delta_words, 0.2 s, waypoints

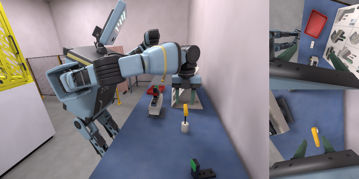R 202 268 498, 0 100 0, 94 0 -35, 50. L 138 159 948, 0 100 -1, 95 0 -32, 110. Base. Camera 430, -4 35 94, 99 10 0

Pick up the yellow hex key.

R right 1 down 10 near 2 ccw 1 L right 0
